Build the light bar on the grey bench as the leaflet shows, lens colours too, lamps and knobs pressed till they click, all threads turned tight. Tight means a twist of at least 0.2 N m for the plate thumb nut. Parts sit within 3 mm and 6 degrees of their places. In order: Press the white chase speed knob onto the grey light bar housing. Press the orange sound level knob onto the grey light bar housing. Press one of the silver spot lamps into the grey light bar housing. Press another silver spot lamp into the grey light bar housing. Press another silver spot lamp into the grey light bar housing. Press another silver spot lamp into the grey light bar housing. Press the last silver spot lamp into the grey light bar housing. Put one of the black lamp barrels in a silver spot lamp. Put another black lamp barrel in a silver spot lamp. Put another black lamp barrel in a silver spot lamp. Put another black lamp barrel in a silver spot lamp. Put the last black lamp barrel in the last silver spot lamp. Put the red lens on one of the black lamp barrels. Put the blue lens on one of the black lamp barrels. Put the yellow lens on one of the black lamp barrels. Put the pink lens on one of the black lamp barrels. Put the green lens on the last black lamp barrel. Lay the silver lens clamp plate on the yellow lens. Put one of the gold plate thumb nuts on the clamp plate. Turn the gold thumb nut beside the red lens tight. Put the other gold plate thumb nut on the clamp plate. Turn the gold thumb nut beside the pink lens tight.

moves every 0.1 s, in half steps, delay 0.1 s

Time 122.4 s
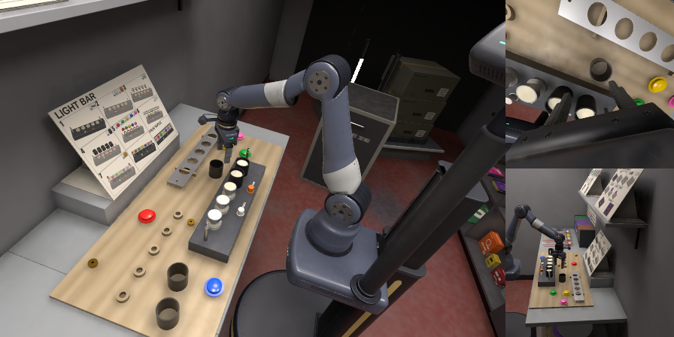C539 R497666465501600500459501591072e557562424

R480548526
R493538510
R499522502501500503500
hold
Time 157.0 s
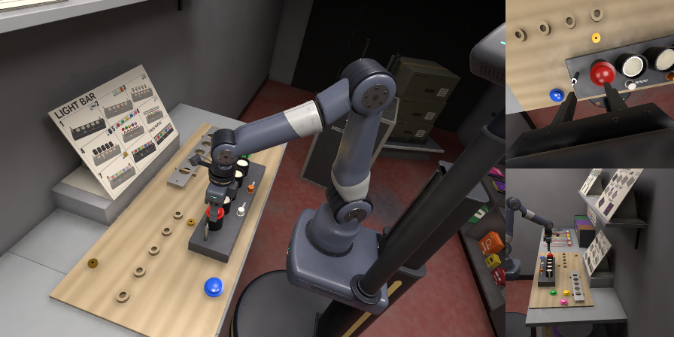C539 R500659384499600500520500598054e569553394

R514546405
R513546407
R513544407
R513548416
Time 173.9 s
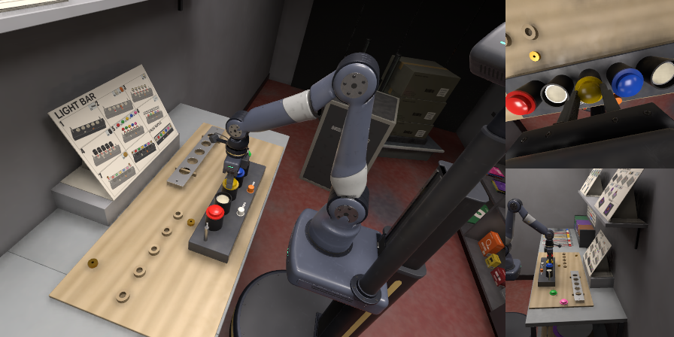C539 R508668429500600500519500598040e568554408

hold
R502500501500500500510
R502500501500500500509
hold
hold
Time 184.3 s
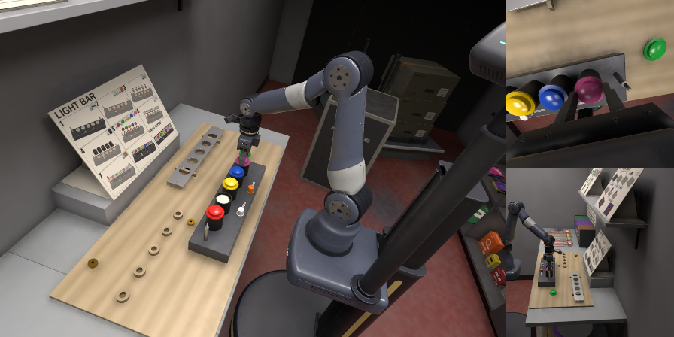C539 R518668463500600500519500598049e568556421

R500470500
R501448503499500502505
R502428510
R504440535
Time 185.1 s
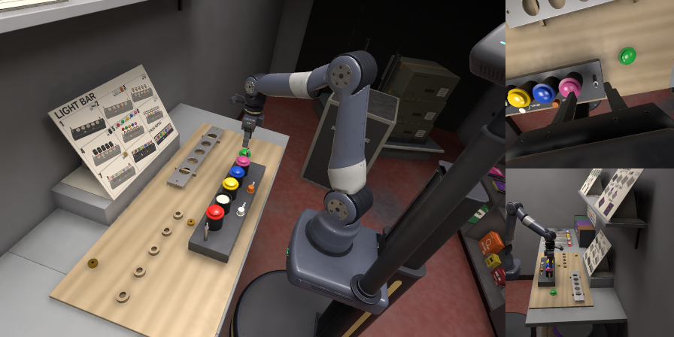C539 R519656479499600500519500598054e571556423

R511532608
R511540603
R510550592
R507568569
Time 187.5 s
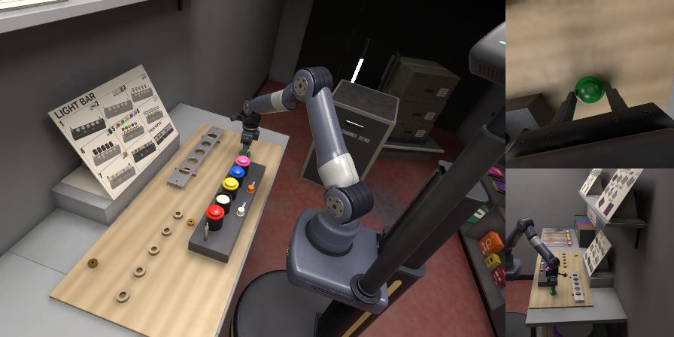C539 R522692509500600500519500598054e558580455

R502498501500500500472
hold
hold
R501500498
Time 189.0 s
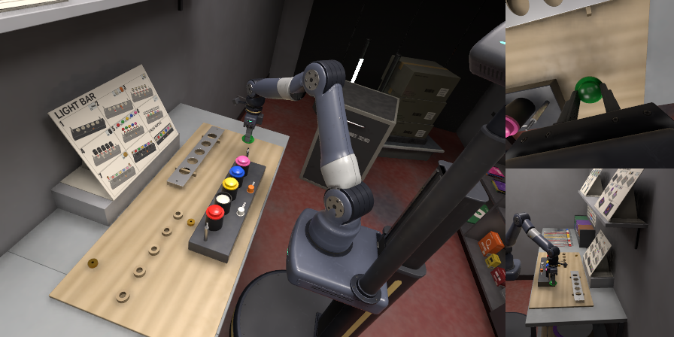C539 R522669509500600501519499598040e563571448

R491432452
R487462422
R481486400
R478498392
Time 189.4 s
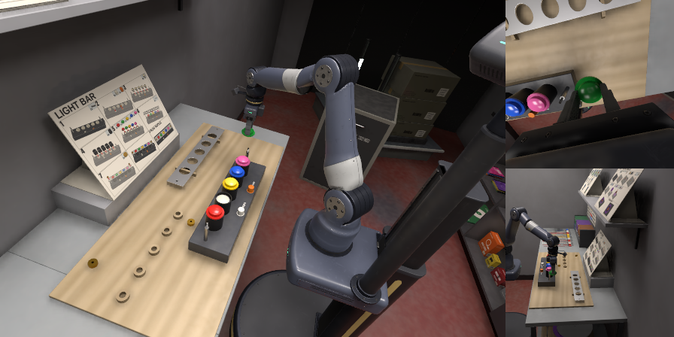C539 R520657496500600501519499598040e566563437

R480500393
R480500393
R480500393
R479498394
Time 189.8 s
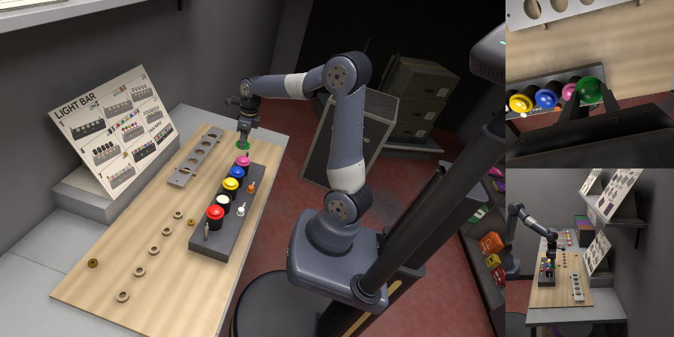C539 R515657472500600501519499598040e568557424

R479498394
R480500393
R479500394
R480500393
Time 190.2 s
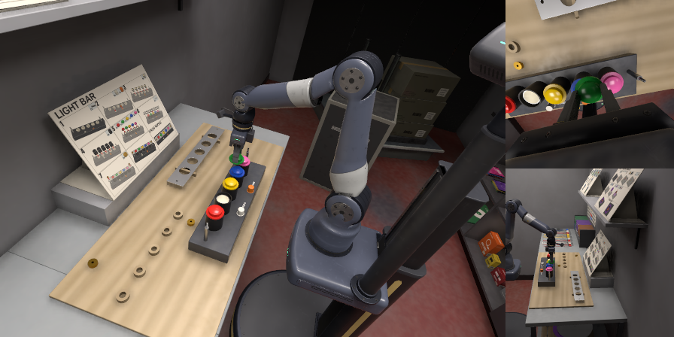C539 R510657449500600501519499598040e571554413

R479498394
R480498393
R480502397
R481510409
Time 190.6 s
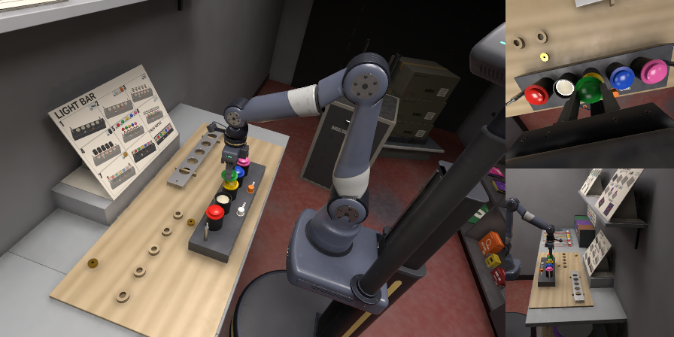C539 R506657425501600501519499598040e573552405

R484516427
R490524458
R498528486
R500520500
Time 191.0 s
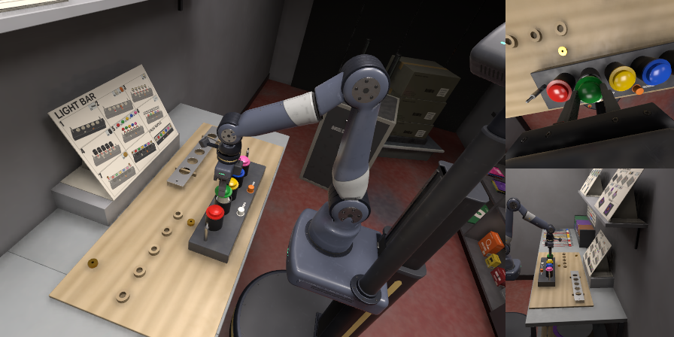C539 R503662412501600500519500598040e570553402

hold
hold
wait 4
R504506500
R506512501
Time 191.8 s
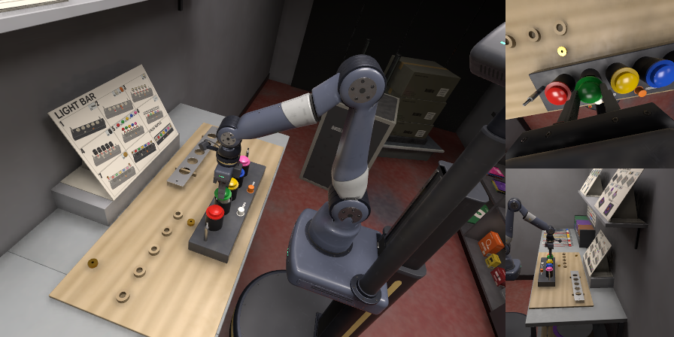C539 R503663412500600500519500598040e568553402

R506514501
R504514502
R502512501
R502508501
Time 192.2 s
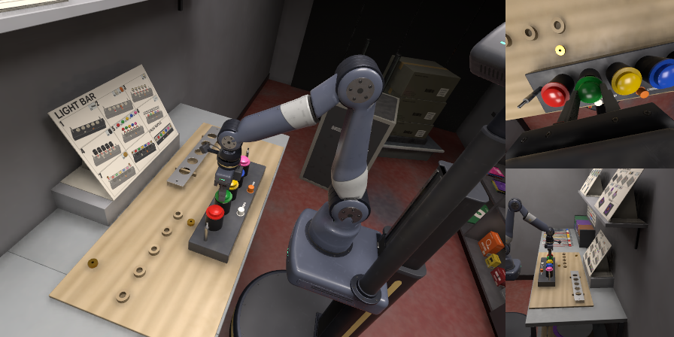C539 R504666412500600500519500598040e567554402

R502504501
hold
hold
R502500501502500501510
R502500501502500501509
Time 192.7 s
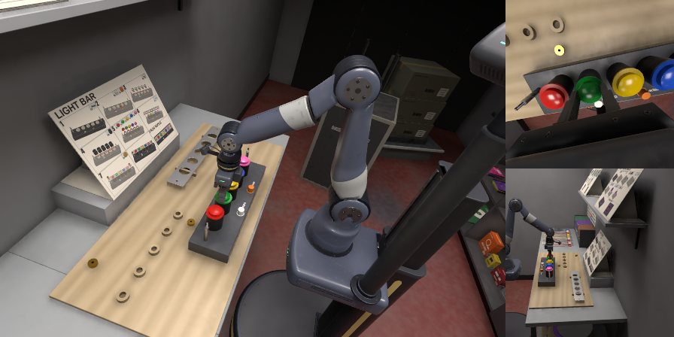C539 R504668412500600500519500598040e566554402

hold
hold
R500490500
R500472500
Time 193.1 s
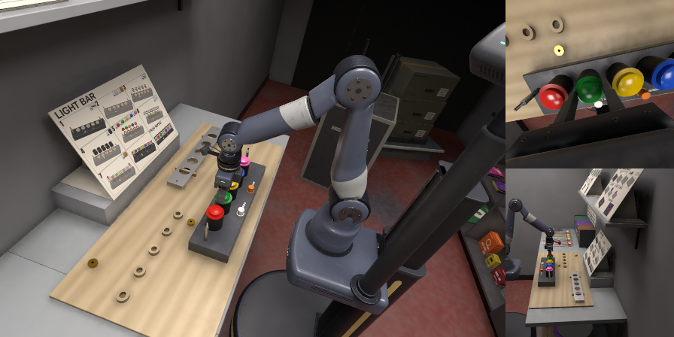C539 R504668412500600501519499598049e566554402

R500452504499498502535
R499440513498494499500
R491452529498486499500
R482484551500476500500
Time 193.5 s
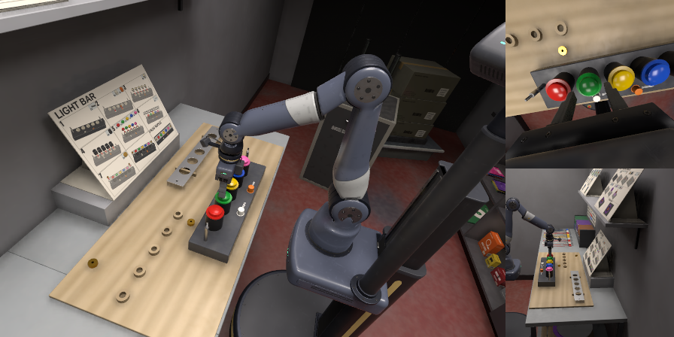C539 R503659413500600500517500599060e572552402

R476512568500468500500
R474524574500464500500
R474526574500464500500
R476528575500462500500
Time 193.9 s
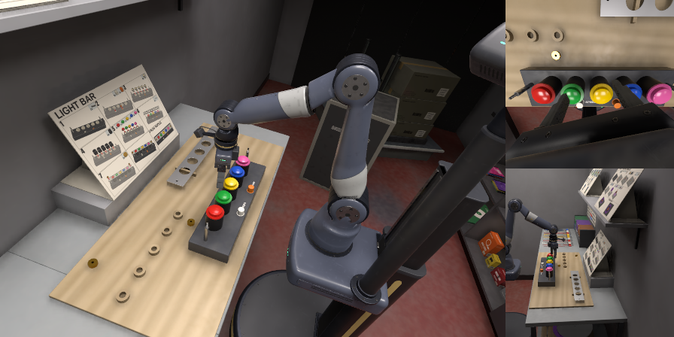C539 R498659426500600500495500600084e566554406

R476528575500462500500
R474528574502462501500
R474528574502462501500
R476528575502464501500
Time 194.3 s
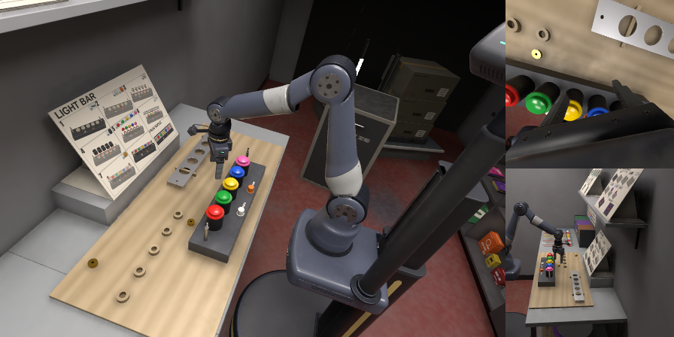C539 R493665443500600500467500594084e557559415

R477526573500464500500
R474526574500462500500
R474526574501462503500
R476526575501464503500
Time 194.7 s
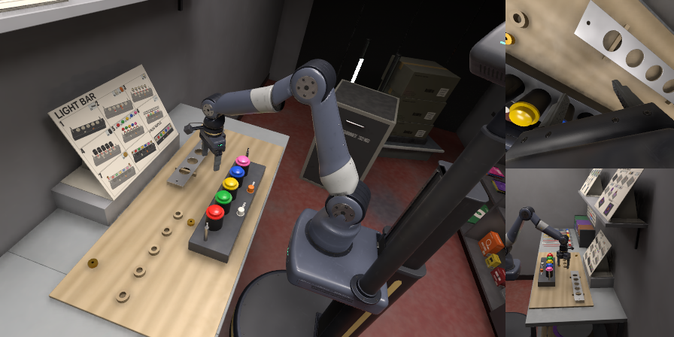C539 R487671459500600500442501581084e548567424

R477526573500464500500
R475528572500462500500
R475528572502462501500
R476526575502464501500
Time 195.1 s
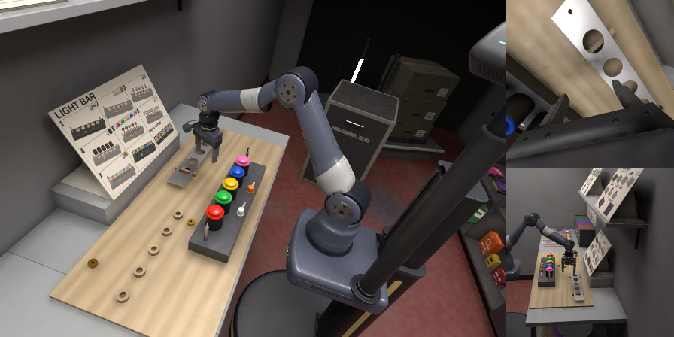C539 R481677475500600499421501562084e541577434

R477526573500464500500
R476524568499466502500
R481520557501472503500
R487514538502480501500
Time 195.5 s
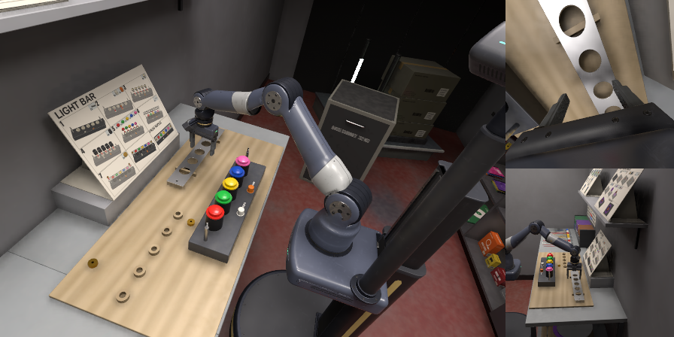C539 R475683491500600499407501538084e536590444

R495506522502488501500
R499502508
hold
R501498498500500500500
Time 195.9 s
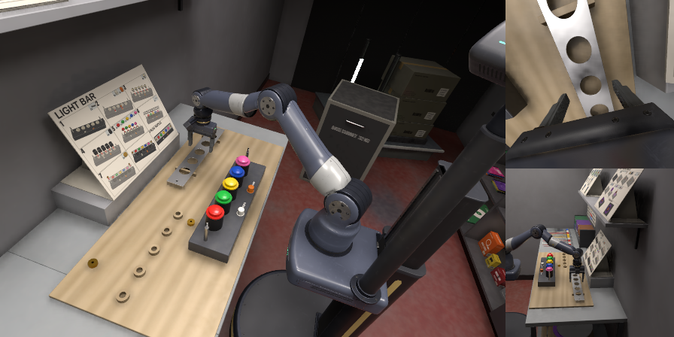C539 R473685497500600500404500528084e534595448

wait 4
R501498498
hold
hold
hold
R501506498
R501516498
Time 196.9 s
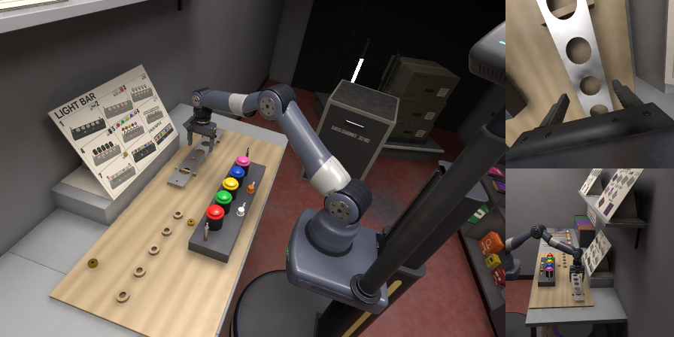C539 R473685497500600500404500528084e534595448

R499526497
R499530497
R501524498
R503514499
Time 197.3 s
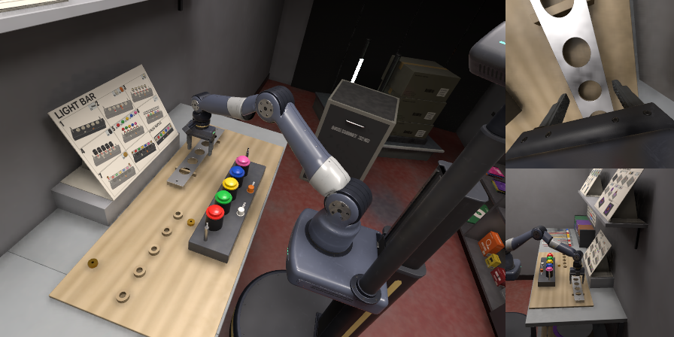C539 R472691496500600500404500528084e533598448

R502506501
hold
hold
R503498499500500500469
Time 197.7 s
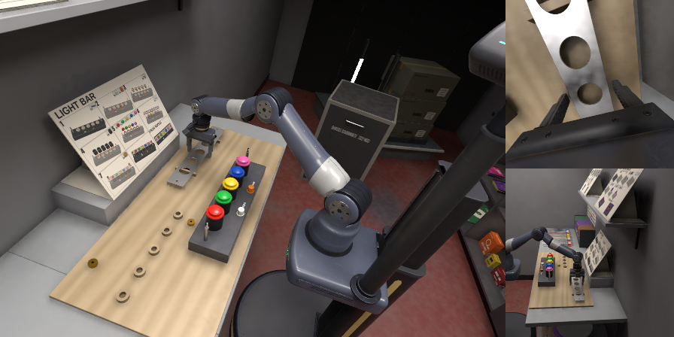C539 R472693496500600500404500528084e532599449

hold
hold
hold
hold
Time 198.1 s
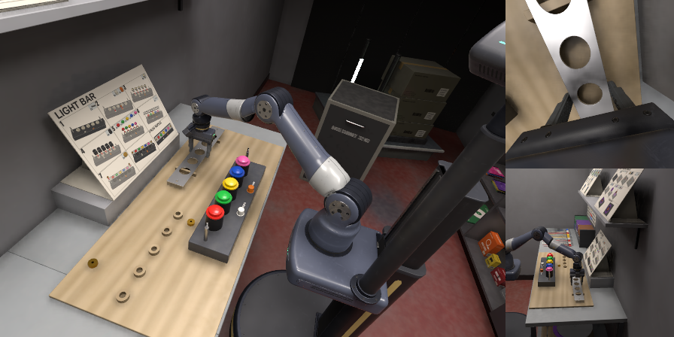C539 R472693496500600500404500528068e532599449

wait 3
R501482498
R503462493
R510436478
R520422459
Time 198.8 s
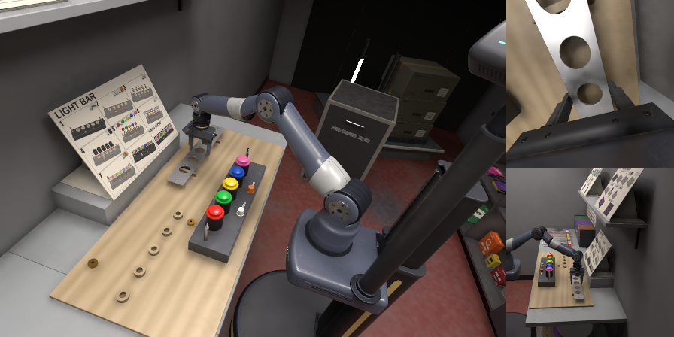C539 R472689496500600500404500528068e533597448

R530426437
R537444420
R540456410
R543460408
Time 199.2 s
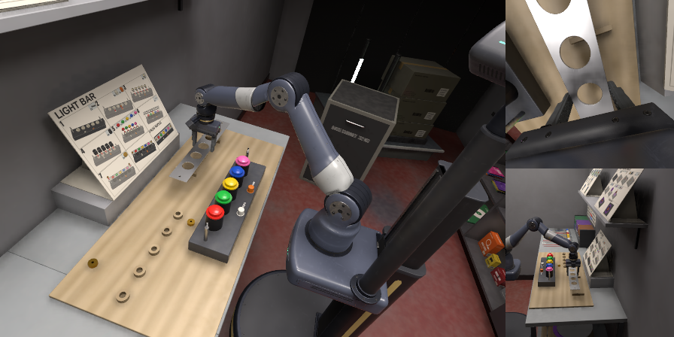C539 R478675483500600500404500528068e540580438

R543462408
R543464408
R543464408
R542464409
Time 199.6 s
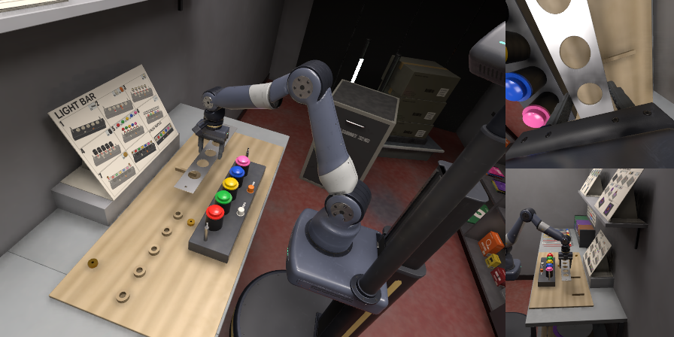C539 R487668463500600500404500528068e550566426

R541464409
R541466409
R542474411
R537486420
